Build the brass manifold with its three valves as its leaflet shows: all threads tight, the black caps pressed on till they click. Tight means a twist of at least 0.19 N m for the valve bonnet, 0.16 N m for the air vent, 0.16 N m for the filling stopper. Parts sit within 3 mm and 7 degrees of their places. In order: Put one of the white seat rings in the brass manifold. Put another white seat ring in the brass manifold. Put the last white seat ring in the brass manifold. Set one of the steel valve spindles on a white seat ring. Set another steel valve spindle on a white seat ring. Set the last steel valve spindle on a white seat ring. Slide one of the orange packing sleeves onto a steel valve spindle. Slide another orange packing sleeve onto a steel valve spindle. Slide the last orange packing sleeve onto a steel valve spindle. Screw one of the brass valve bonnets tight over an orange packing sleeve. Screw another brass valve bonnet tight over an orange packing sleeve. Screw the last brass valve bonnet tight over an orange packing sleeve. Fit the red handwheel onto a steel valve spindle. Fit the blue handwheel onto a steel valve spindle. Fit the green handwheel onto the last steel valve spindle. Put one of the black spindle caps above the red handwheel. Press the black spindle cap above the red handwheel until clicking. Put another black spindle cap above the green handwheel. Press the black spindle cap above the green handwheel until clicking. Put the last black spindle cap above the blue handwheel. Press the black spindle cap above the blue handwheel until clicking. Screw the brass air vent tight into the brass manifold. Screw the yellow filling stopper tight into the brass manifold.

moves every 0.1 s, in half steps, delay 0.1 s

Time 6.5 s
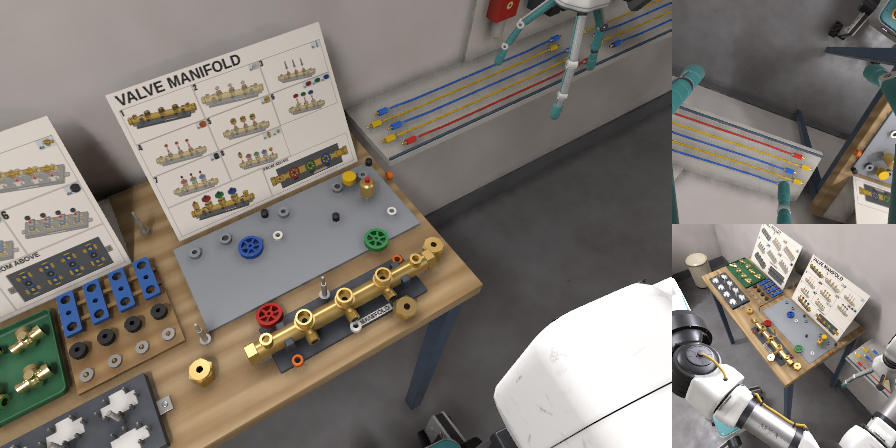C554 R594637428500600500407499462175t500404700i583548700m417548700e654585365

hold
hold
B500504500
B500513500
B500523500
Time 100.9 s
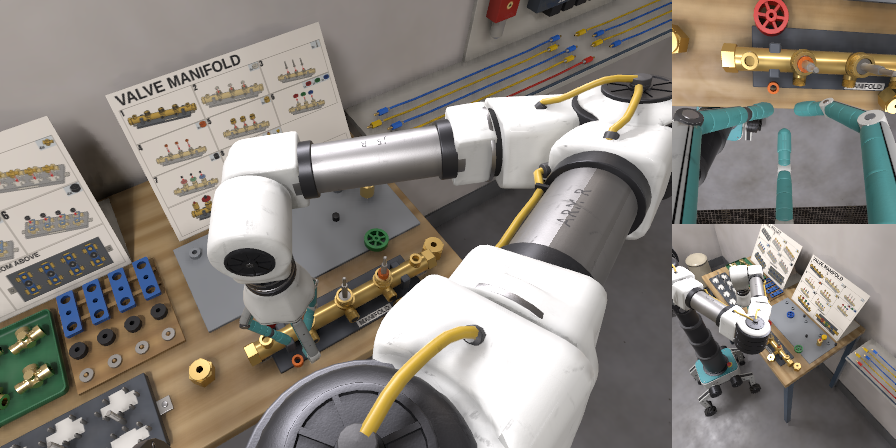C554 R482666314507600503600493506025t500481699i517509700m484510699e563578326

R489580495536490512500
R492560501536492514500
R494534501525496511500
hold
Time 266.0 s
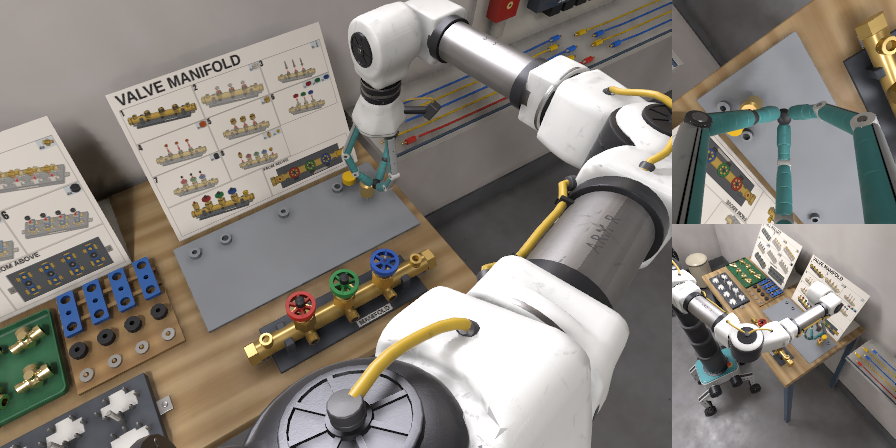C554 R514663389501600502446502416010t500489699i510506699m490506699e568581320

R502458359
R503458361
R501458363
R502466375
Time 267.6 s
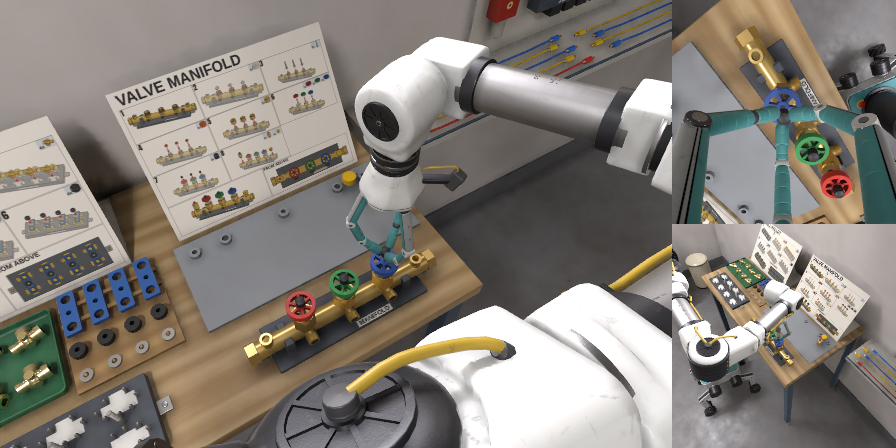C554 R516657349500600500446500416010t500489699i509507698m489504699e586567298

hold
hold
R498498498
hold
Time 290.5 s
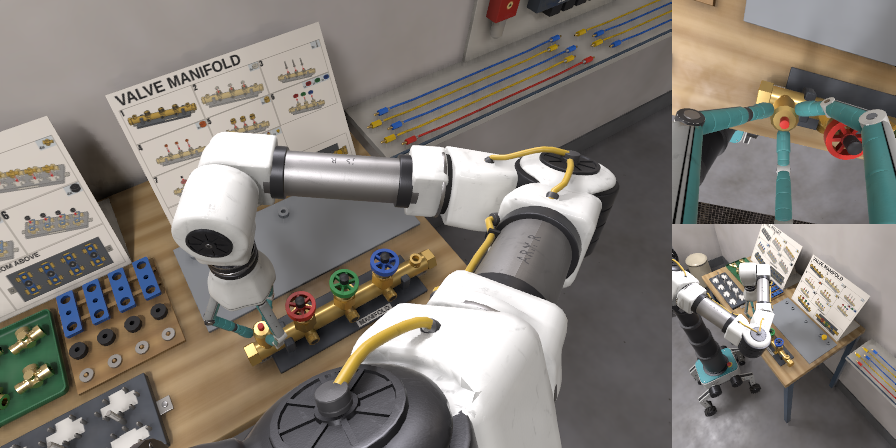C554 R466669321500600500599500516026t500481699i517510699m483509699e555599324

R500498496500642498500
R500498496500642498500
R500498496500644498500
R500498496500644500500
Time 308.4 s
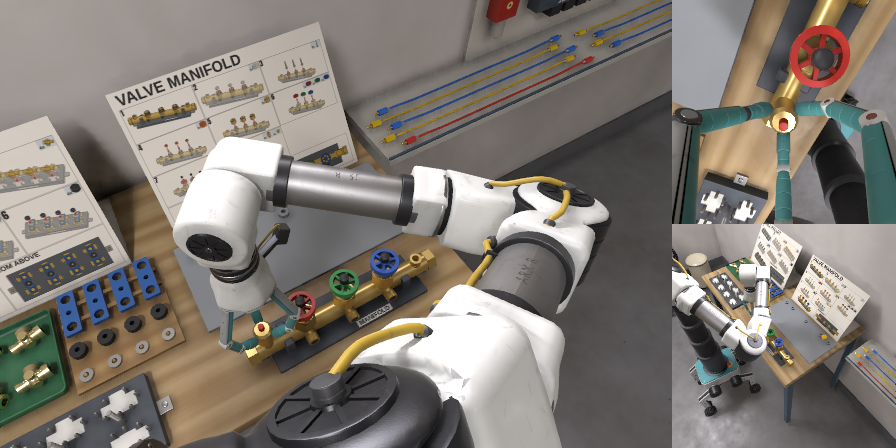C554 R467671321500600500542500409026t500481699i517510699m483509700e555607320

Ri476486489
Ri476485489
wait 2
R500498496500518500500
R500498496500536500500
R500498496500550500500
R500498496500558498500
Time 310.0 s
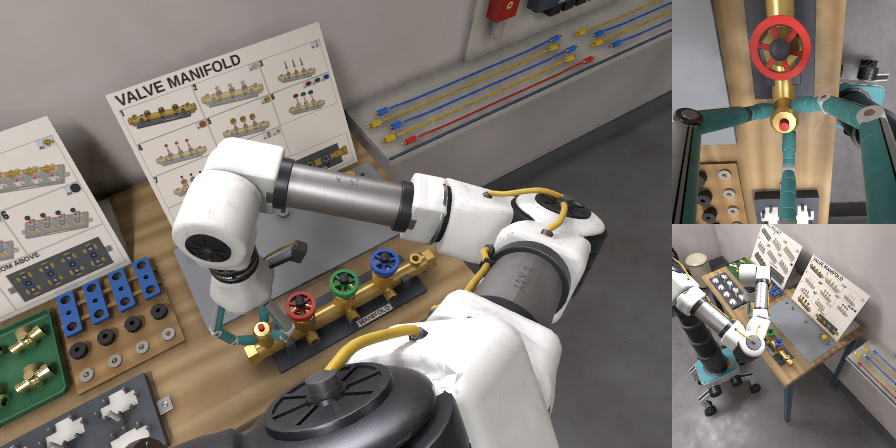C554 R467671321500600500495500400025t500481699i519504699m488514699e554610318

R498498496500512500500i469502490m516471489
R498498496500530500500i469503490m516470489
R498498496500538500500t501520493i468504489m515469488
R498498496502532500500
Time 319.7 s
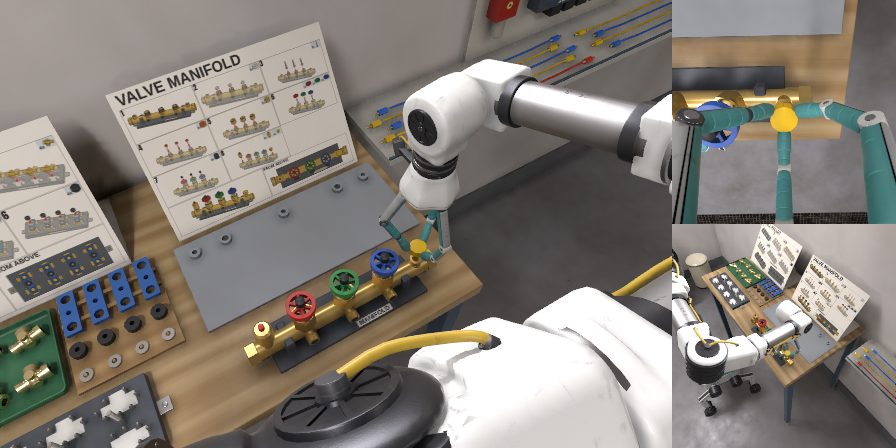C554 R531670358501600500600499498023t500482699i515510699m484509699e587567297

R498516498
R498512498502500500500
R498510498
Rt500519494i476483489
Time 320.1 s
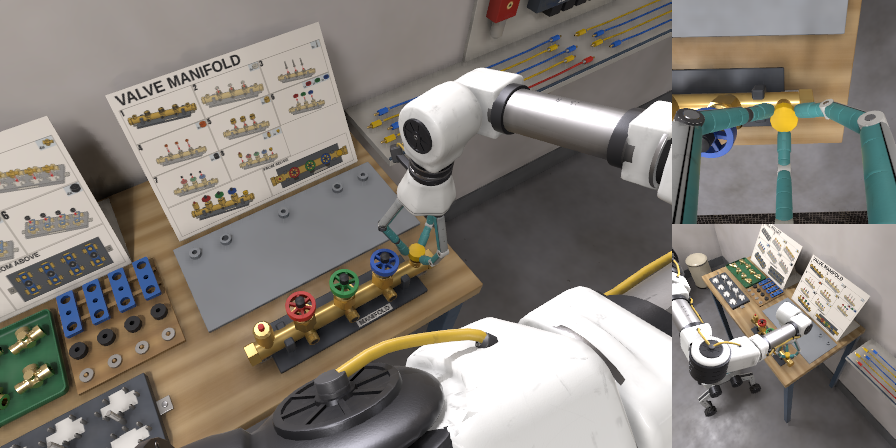C554 R531673358502600500600498498023t500482699i515510699m484509699e587569298

R498502498
hold
hold
R498500498500536500500
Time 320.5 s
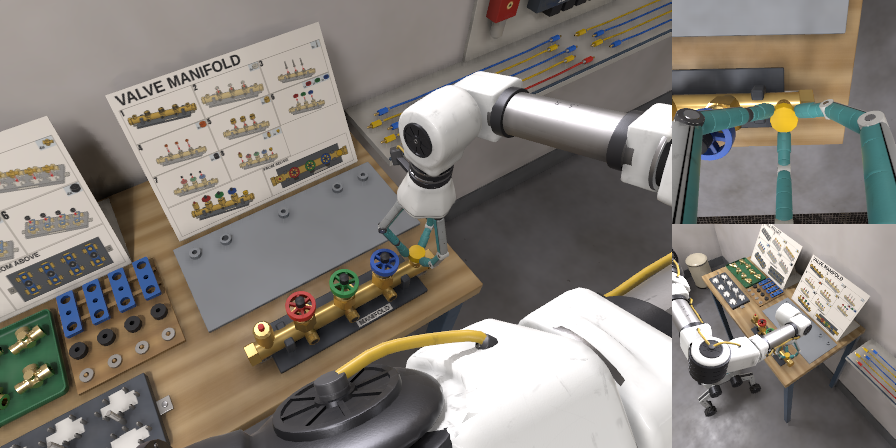C554 R531674358502600500600498498023t500482699i515510699m484509699e587569298

R498500498500574500500
R498500500500604500500
R498500500500616500500
R498500498500620500500
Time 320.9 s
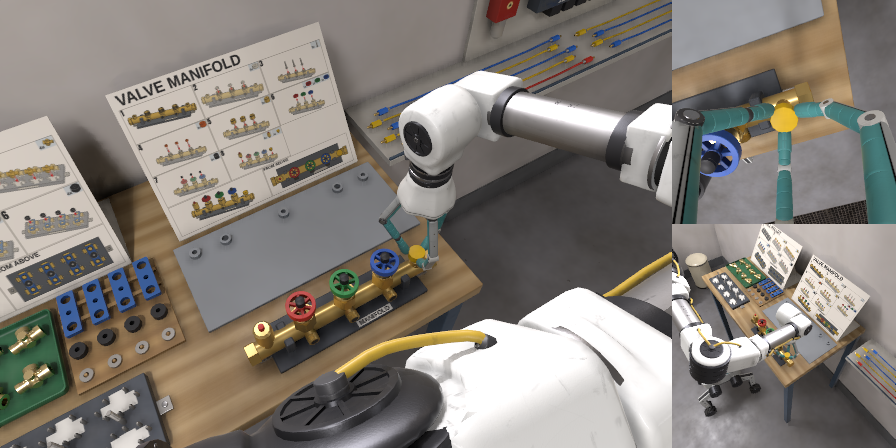C554 R531674358502600499592498461023t500482699i515509699m485510699e586569298

R498500498500616500500t500514496i481487492m520488492
R498500498500588500500t500505499i493496498m507496498
R498500498500554500500t500499500i500501500m499500500
Rt500499500i500501500
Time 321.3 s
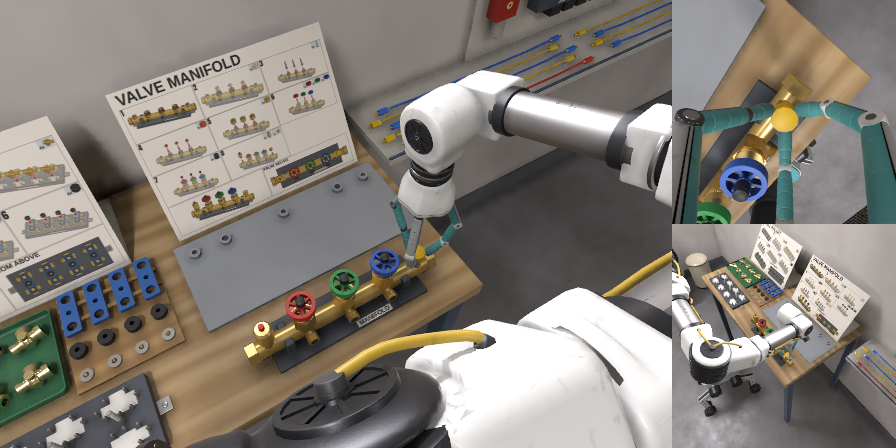C554 R531674358501600498557498418025t500482699i517510699m485511699e586570298

Rt500498500i501501500m498500500
Rt500498500i501501500m498500500
Rt500496500i503501500m497501500
Rt500498500
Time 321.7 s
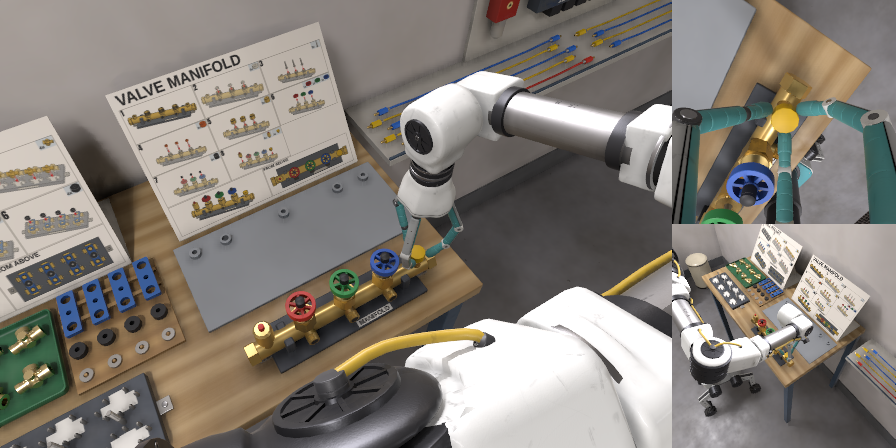C554 R531674358501600498551498414030t500479699i518511699m482511700e586570298

Rt500498500i502501500m497501500
R500486496502500500500t500505501i495497500m506496500
R500468496504500502500t500510501i490494500m510494500
R500460496t500504499i494496498m507496498
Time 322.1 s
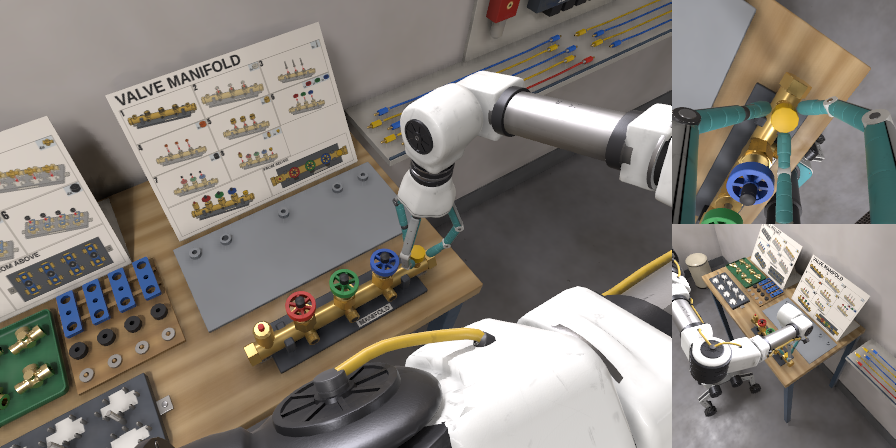C554 R531674358501600499551498414028t500480700i518511700m482510700e586570298

R498468496t500510495i486492494m515491493
R498480496502488500500t500517494i478487491m522487491
R498492498500466500500t500516495m518489493
R498496498500434500500t500492504i507505505m493505505
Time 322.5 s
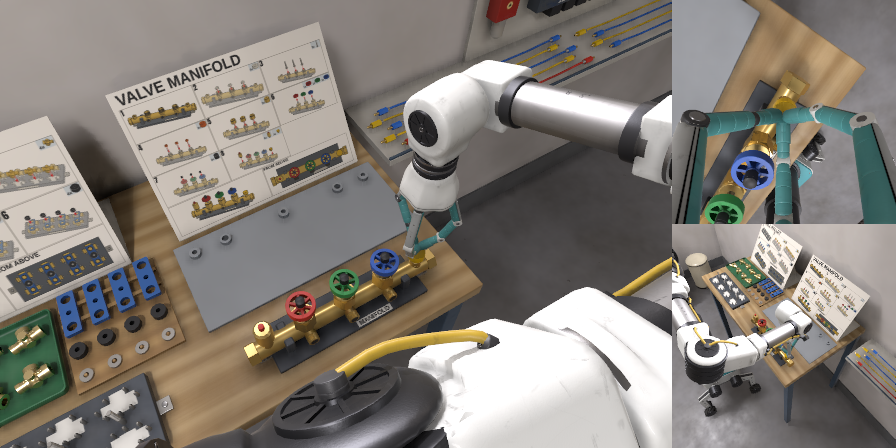C554 R531669358500600500553500415000t500493696i505502695m496501695e587566296

R500498498500400500500t500493503i505504503m495504503
R500498496500374500500t500502500i495498499m505498499
R500498496500360500500t500500501i502501501m498502501
R498496496500356500500t500501500i498499500m502499500
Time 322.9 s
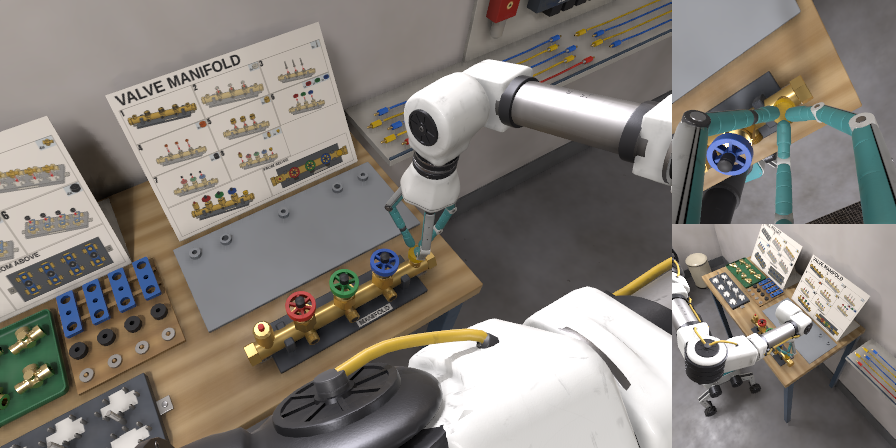C554 R531669358500600500589500455002t500490698i506503697m495503697e587566296

R498496498500354500500t500497502i505503502m495503502
R498496498500352500500i503502501
R498498498500352500500
R498498496500352500500
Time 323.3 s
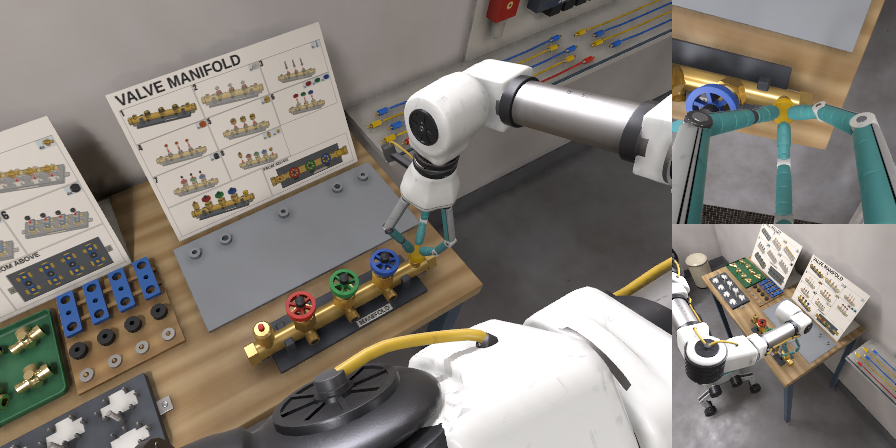C554 R531669358500600500594500533010t500488700i510506699m490505699e587566296

R498498496500352500500
R498498496500352500500
R498498498500352500500
R498498498500352500500
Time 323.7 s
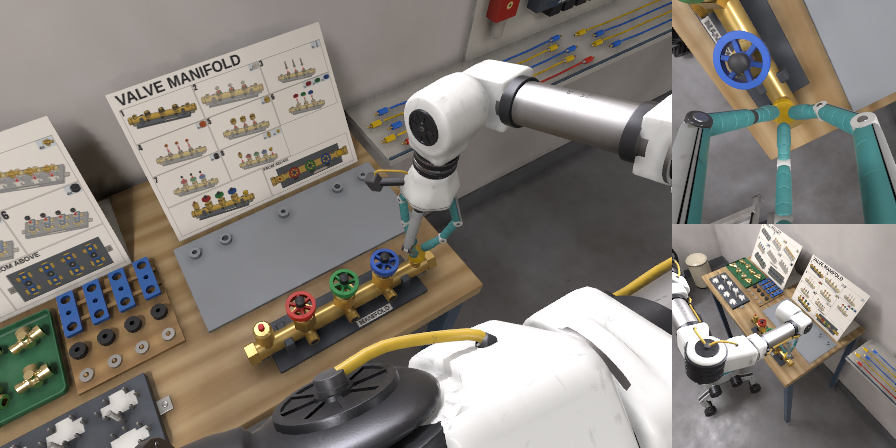C554 R531669358500600500541500591011t500487700i510506699m490506699e587566296

R500496498500352500500
R500500496500376500500
R500508496500420500500
R498516496
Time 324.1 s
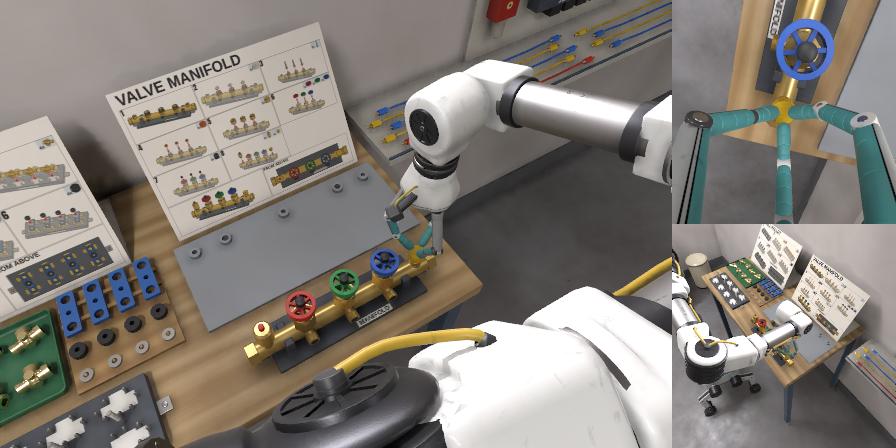C554 R531669358500600500467500594011t500487700i510506699m490506699e587566296

R498520498
R498516498
hold
hold
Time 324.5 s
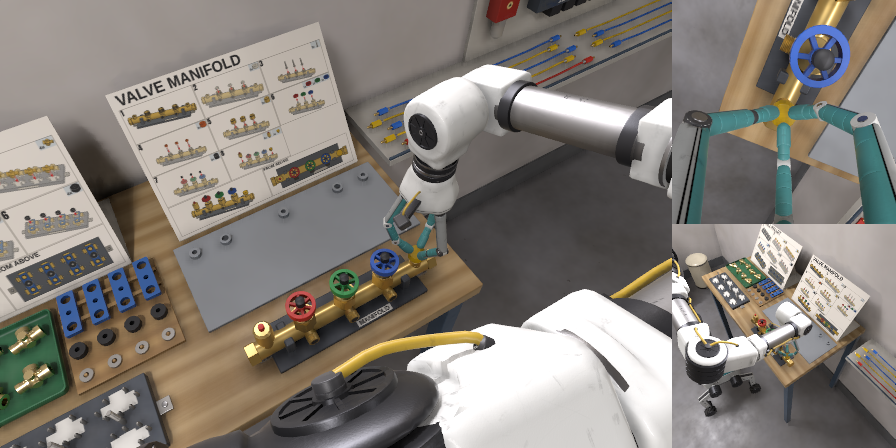C554 R531671358500600500457500590011t500488699i510506699m490506699e587567297

Rm499501501
hold
hold
R500514498502542500500i501500501
R500514498502586500500
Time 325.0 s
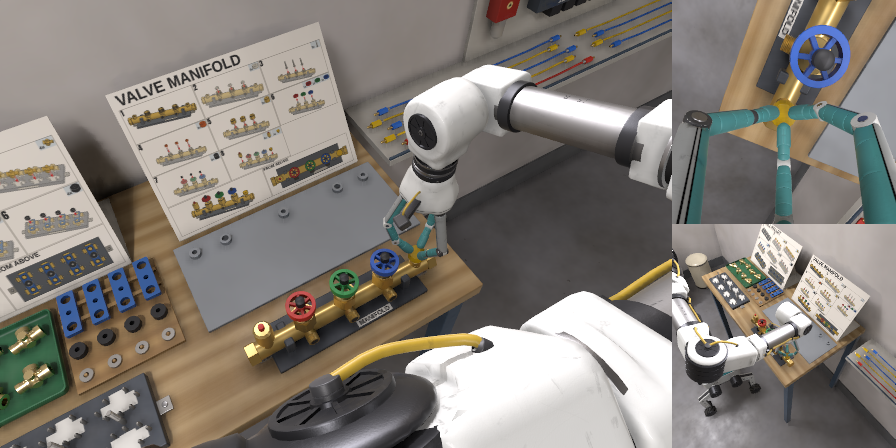C554 R531671358500600500458500591011t500488699i510506699m490506699e587568297

R498514498500622500500
R498514498500636500500t500501500
R498514498500642500500t500501501
R498514498500644500500
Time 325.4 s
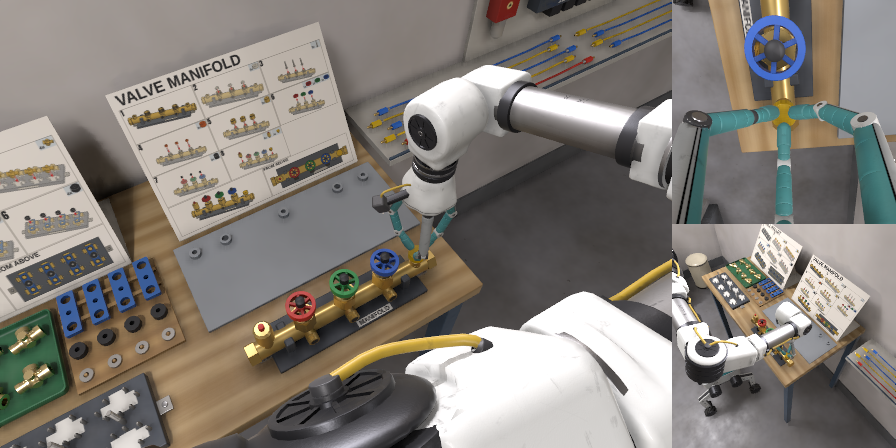C554 R531671358500600500518500598011t500488699i510506699m490506699e587568297

R500514498500644500500
R500514498500644500500m498501501
R500514498500644500500i501499501
R500514498500644500500
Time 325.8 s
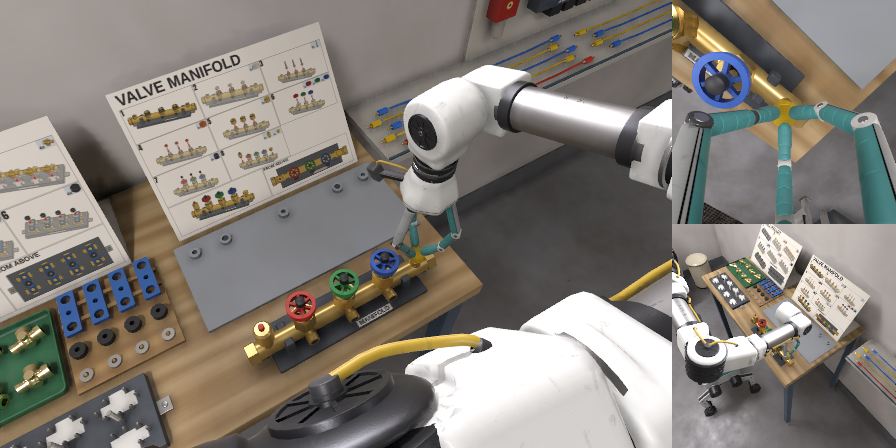C554 R530671358500600500582500557011t500489700i510507699m490507699e587568297

R500514498500644500500t500499500
R500514498500644500500
R500514498500644500500
R498512496498644500500t500499501m497500502
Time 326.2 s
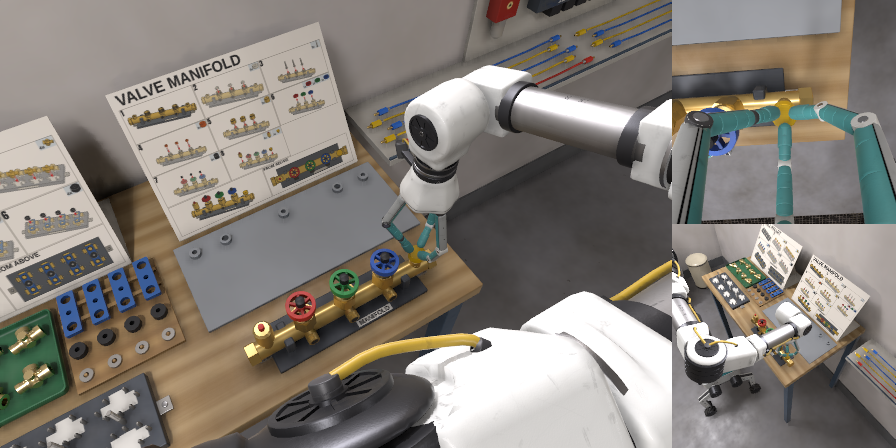C554 R531671358500600501599501483011t500489699i510507699m490507699e587567297

R498512496498644500500
R498512496498644500500t500498501i501499502m497499502
R498514496500644500500
R498514496500644500500
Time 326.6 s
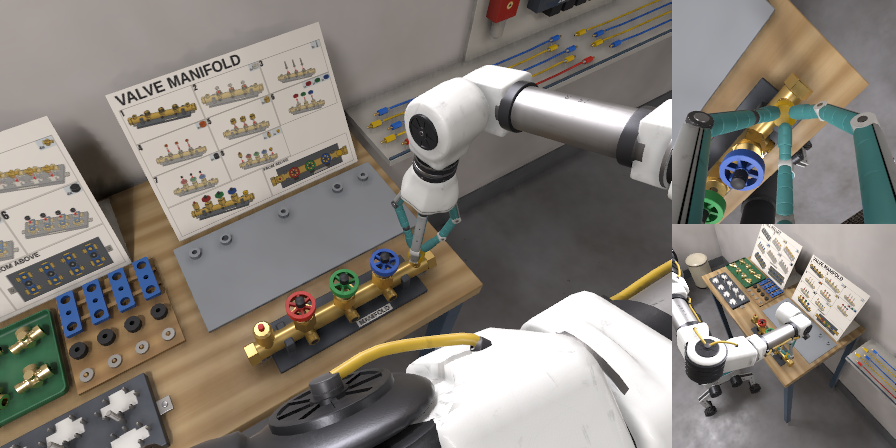C554 R531671358500600500558500419011t500489700i511506700m490507699e587567297

R498514496500644500500i500499501
R496514498498644500500m496499501
R496514498498644500500
R496514498500644502500m495499501
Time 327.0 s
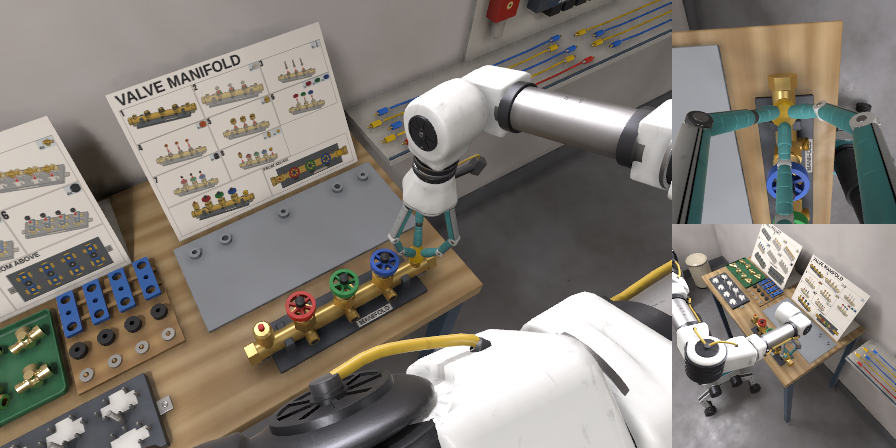C554 R531671358500600500484500401011t500488700i511505700m491506699e587567297

R496514498500644502500
R498512498500644502500i500500501m495500502
R498512500500644500500
R498512500500644500500t500499500i499501501
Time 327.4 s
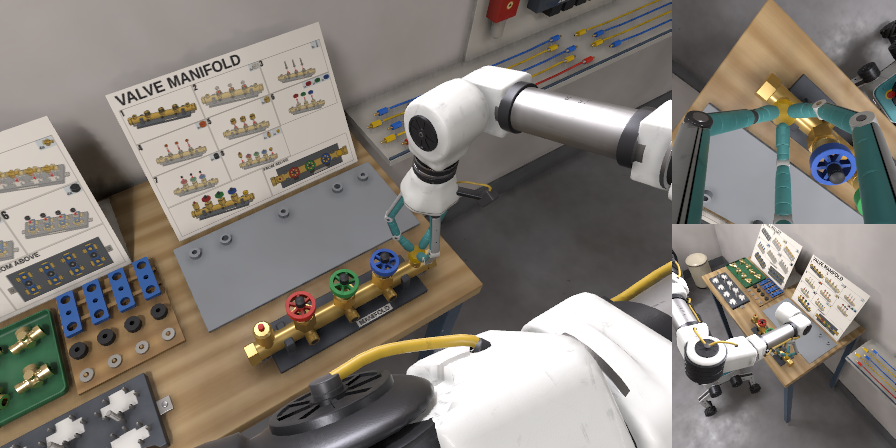C554 R531671358500600500419500441012t500487700i511505700m489505700e587567297

R498514500500644500500i499502501
R498512498500644500500
R500512498500644500500m496502501
R500512498500636500500i499503501
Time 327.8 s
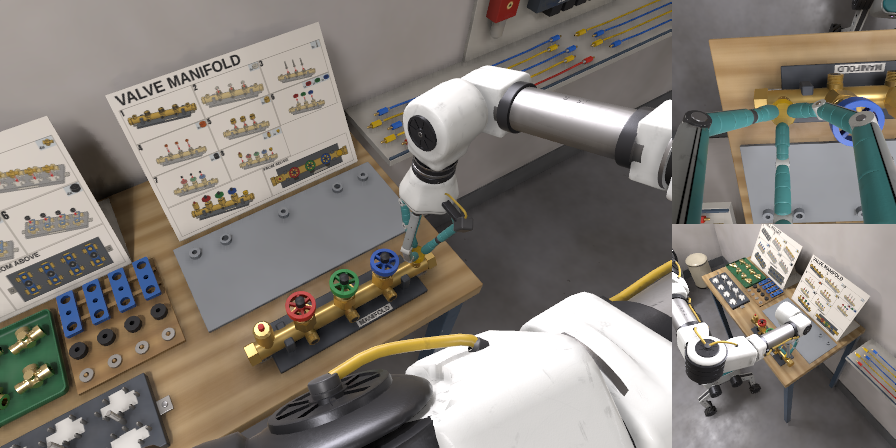C554 R530671358500600500401500515012t500487700i511504700m489504700e587568297

R500512498500600500500t500501500i499504501m497503501
R500512498500558500500i499504501
Rm498504501
Ri499504501
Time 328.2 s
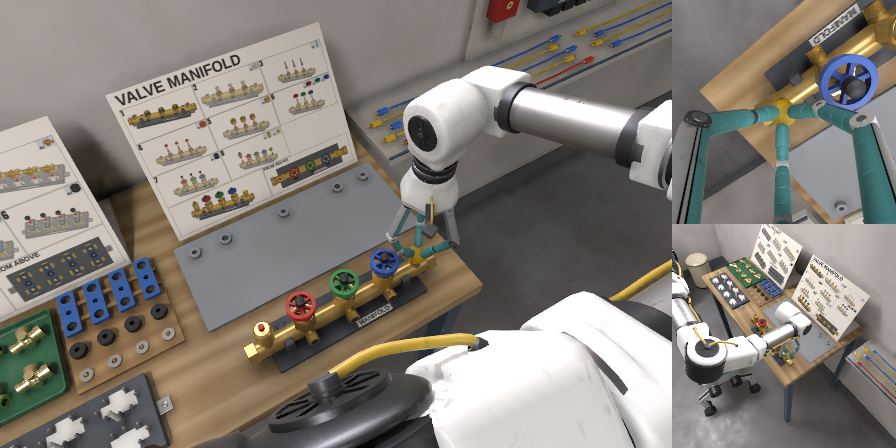C554 R531671358500600500421500561012t500488699i511505699m488505699e587568297

Rm498504502
Ri499504501
R498506500
R498496500m499504502
R498492500500478500500i499505501
R498492500500438500500i499504501
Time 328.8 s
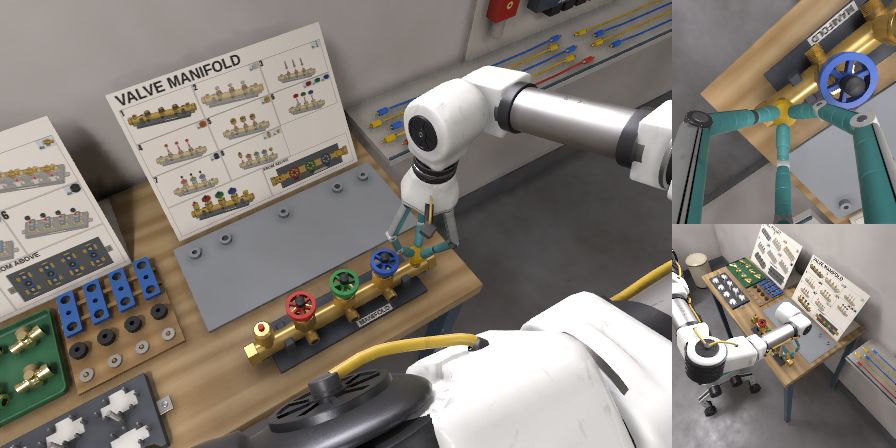C554 R531671358500600500422500563012t500488699i510506700m489505700e587568296

R498492498500398500500i500501500
R498494496500374500500i501497499m500500499
R498496496500364500500m501498498
R498496496500360500500i501497500
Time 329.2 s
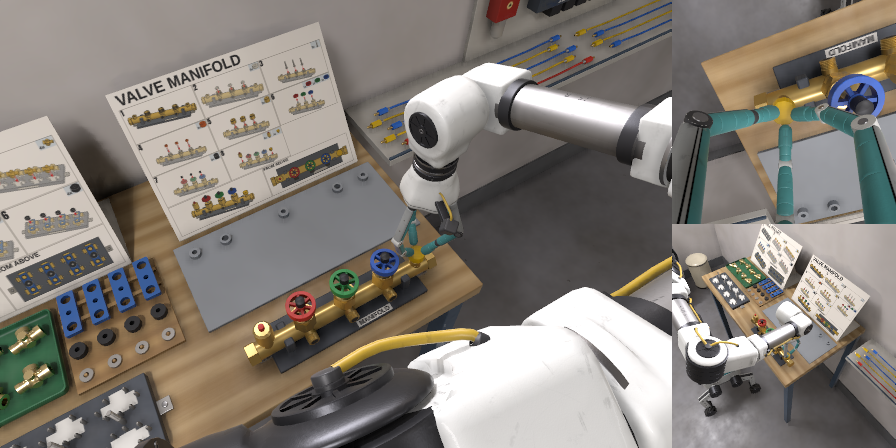C554 R531670358500600500403500524014t500488700i510509700m488509701e587567296

R498498496500358500500m501498499
R498498496502358500500
R500498496502358500500
R500496496502360500500
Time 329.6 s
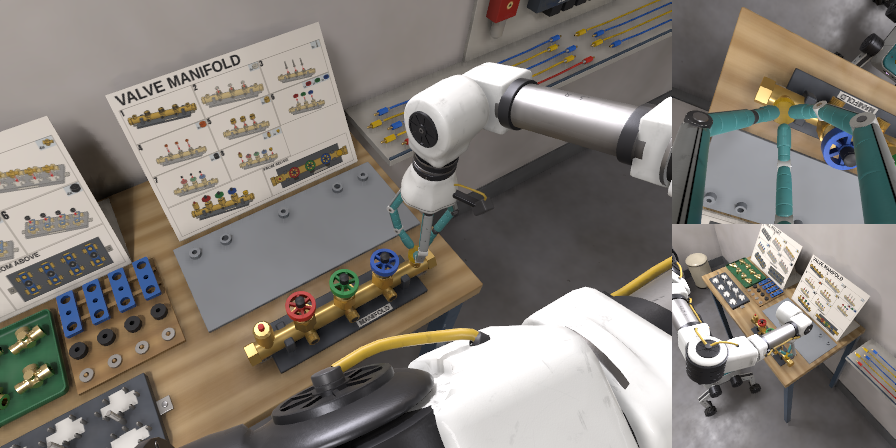C554 R530670358500600500414500449012t500488700i511506700m489506699e587567296

R500496498500360498500
R498498498500360498500
R498498498500358500500
R498498498500358500500
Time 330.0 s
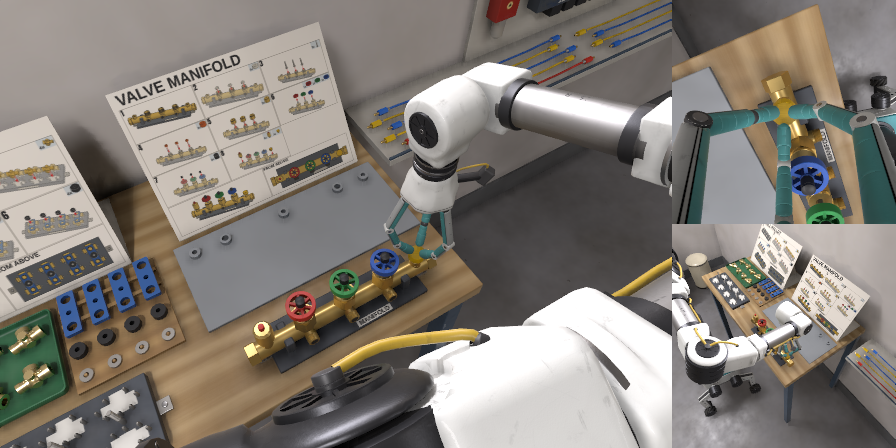C554 R531670358500600500474500404012t500488700i511506700m489506699e587567296

R498496496500358500500
R498496496502358500500
R498498496500358500500
R500498498500360500500
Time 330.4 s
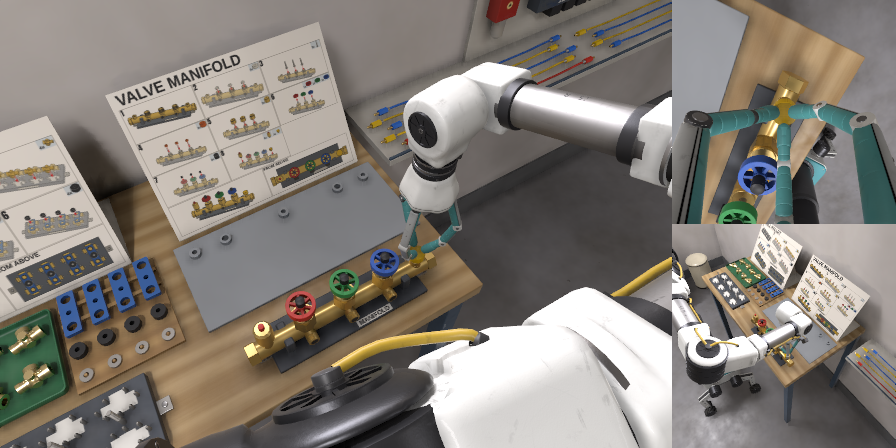C554 R531670358500600500549500413012t500488700i511506700m489506699e587567296

R498498498500360500500
R498498498500360500500
R498498496500358500500
R500498496500358500500
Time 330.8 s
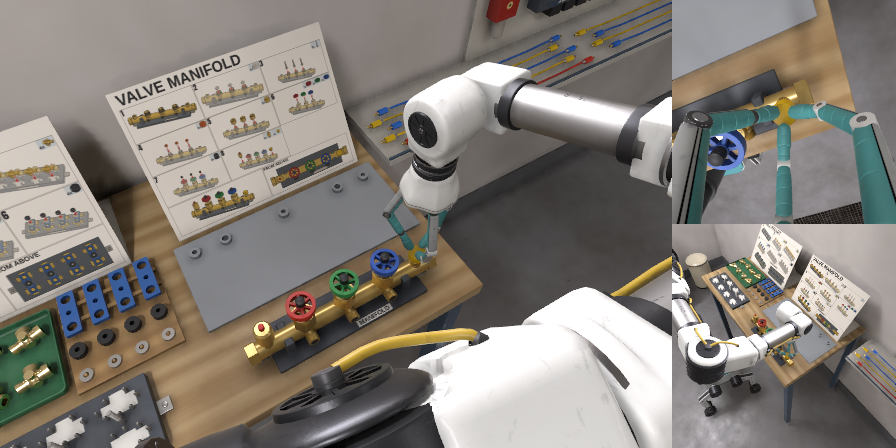C554 R531670358500600500596500472012t500488700i511506700m489506699e587567296

R500498496500358500500
R500496498500358500500
R498496498500358500500
R498498498500360500500
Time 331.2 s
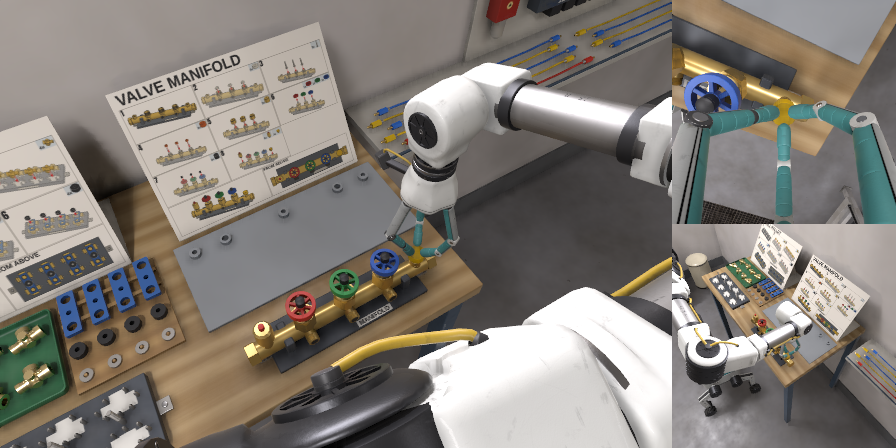C554 R531670358500600500588500548012t500488700i511506700m489506699e587567296

R498498496500360500500
R498498496500360500500
R498496496500358500500
R498496498500358500500
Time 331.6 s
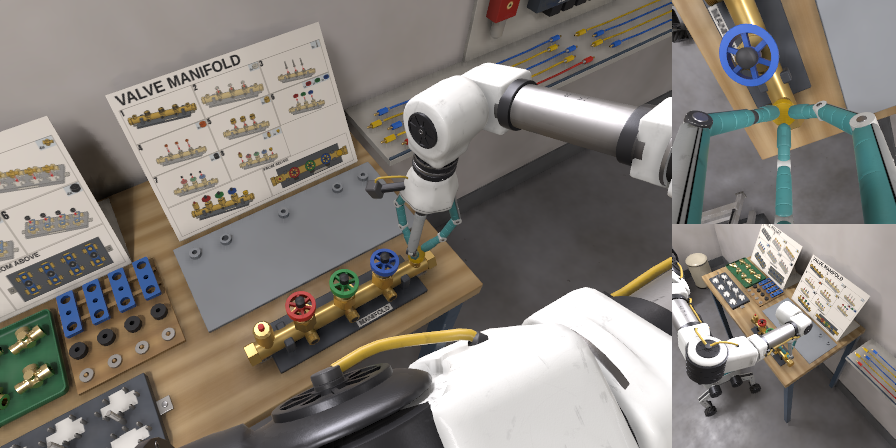C554 R531670358500600500530500596012t500488700i511506700m489506699e587567296

R498500498500382500500
R500504498500424500500
R500510498500462500500
R500514498
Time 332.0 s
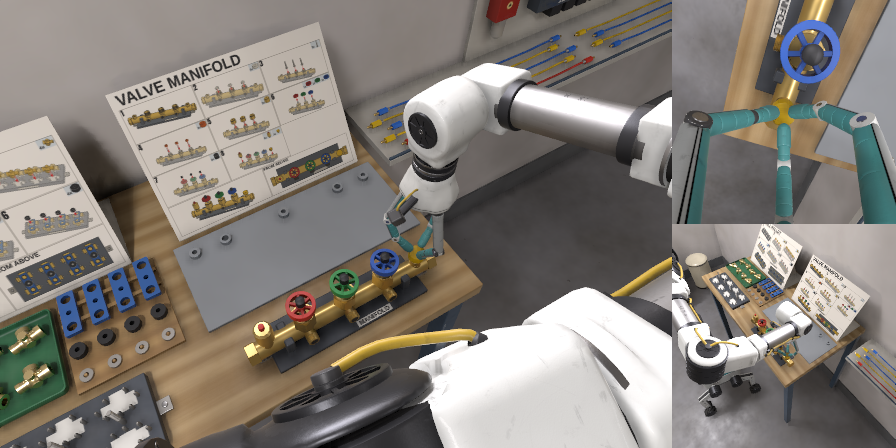C554 R531671358500600500464500593012t500488700i511506700m489506699e587567296

R498514496
hold
hold
hold
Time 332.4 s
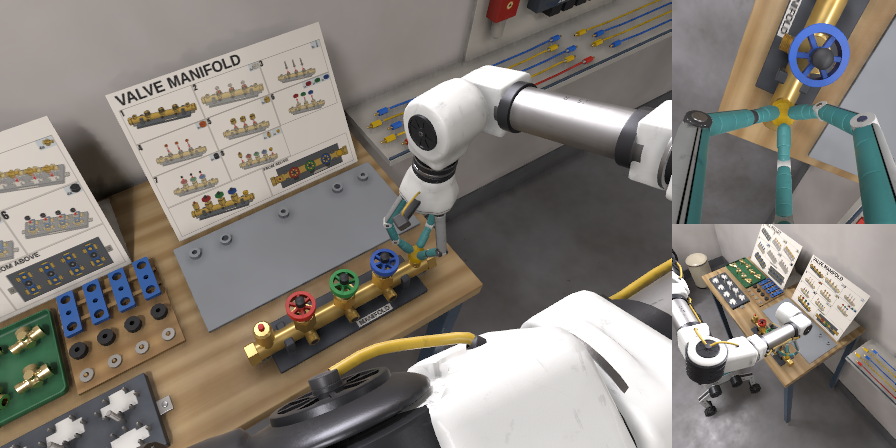C554 R531671358500600500458500591011t500488699i510506699m489506699e587568297

R500514498500544500500i501501501m501500501
R500514498500588500500
R500514496500622500500
R498514496500636500500
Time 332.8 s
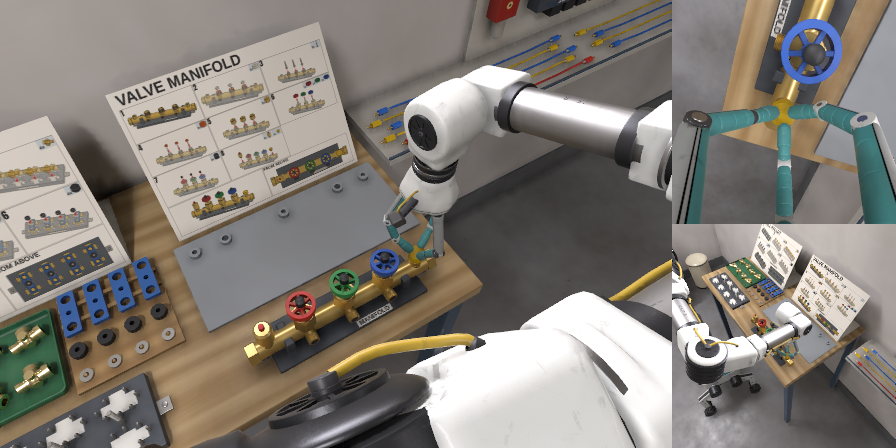C554 R531671358500600500474500597011t500488699i511506699m490506699e587568297

R498514496500642500500
R498514496500644500500t500500501
R498514496500644500500m500499501
R498514496500644502500
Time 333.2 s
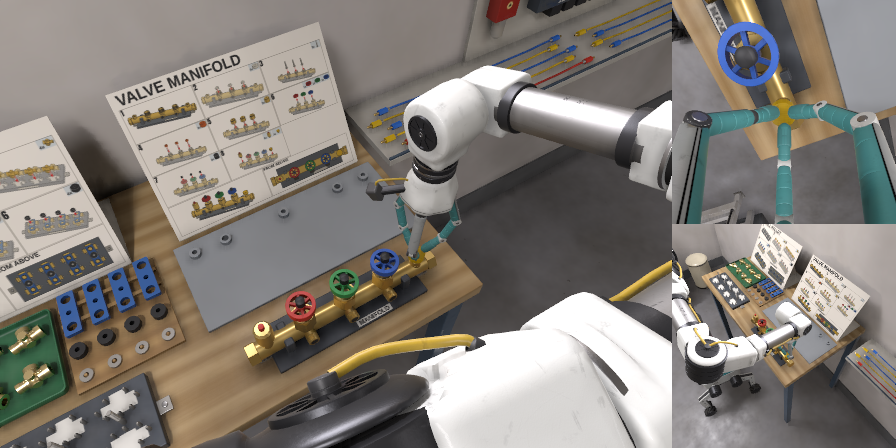C554 R531671358500600501547499588011t500488699i511506699m490507699e587568297

R498514498500644502500
R498514498500644502500
R498514498498644500500
R498514498498644500500m500498501
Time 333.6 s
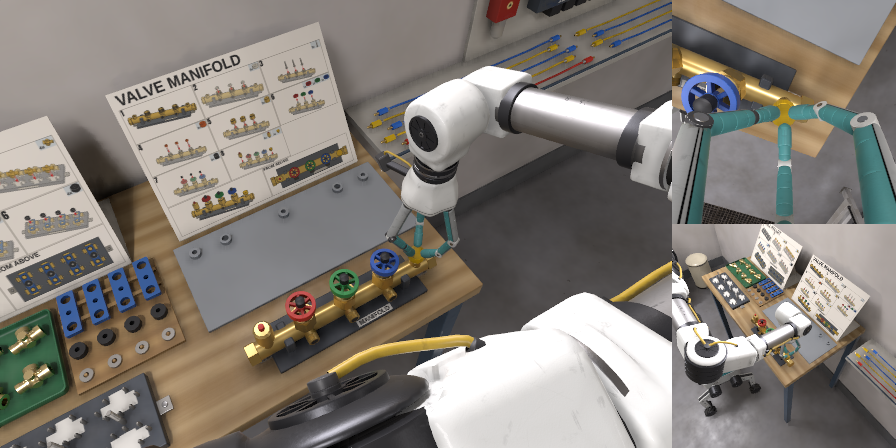C554 R531671358500600501595500530011t500488700i510506699m490507699e587568296

R496514498500644500500
R498514498500644500500
R498514498500642500500m500497501
R498514498500644500500t500498501
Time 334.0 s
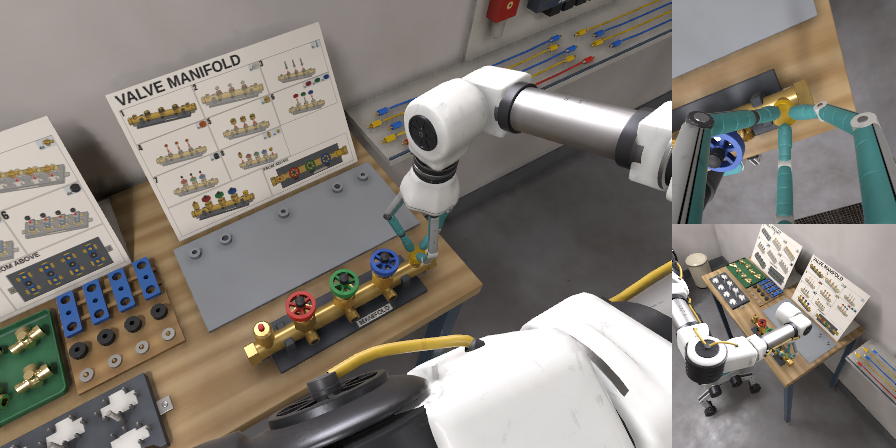C554 R531671358500600500589500454011t500489700i511507699m490507699e587568297

R498514498500644500500
R498514498500644500500
R498514498500644500500m499496501
R498514498500644500500
